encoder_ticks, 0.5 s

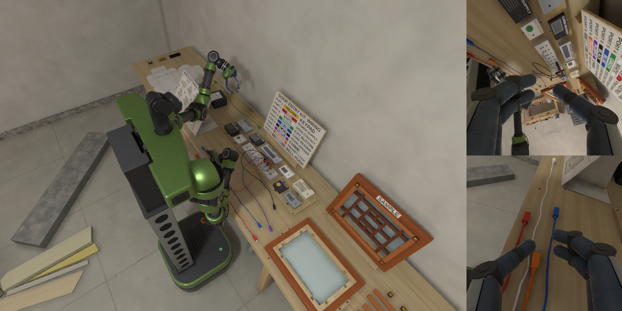R joints -45 4 111 54 -110 26, 295 223 71, 1 82 -58, 92 22 32, 22, tips 0 -20 146, 12 19 147, -12 19 147. L joints 36 53 80 75 -110 169, 603 403 342, -9 -64 -77, 84 -46 28, 22, tips 0 20 145, 12 -19 146, -12 -19 147. Torso joints 560. Base. Camera -101 -710 1360, 33 52 -79, 85 -53 0
1538,2095,3313,2661,797,2343,22,0,-20,146,12,19,147,-12,19,147,2463,2653,2962,2905,799,3969,22,0,20,145,12,-19,146,-12,-19,147,560,0,0,2048

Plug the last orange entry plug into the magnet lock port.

1547,2057,3262,2639,843,2263,22,0,-20,146,12,19,147,-12,20,147,2463,2653,2962,2904,799,3969,22,0,19,146,12,-18,147,-12,-19,147,560,0,0,2048
